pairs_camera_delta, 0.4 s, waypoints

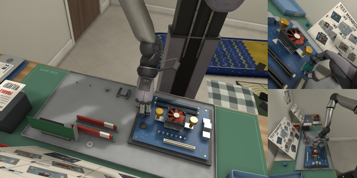R 41 67 656, 0 69 72, -24 70 -67, 20, tips 13 22 104, 20 54 105, 5 54 106, -8 37 47. Base. Camera 1361, 6 -69 -73

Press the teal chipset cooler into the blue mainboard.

position x=+0 y=+2 z=+1 rotation rx=+1.2 ry=-2.4 rz=+2.4 grip=-15 thumb thumb_x=+0 thumb_y=+9 thumb_z=-2 index index_x=-1 index_y=-5 index_z=-1 middle middle_x=+0 middle_y=-5 middle_z=-2 ring ring_x=+0 ring_y=+0 ring_z=+0 | base forward=+0 left=+0 turn_left=+0.0
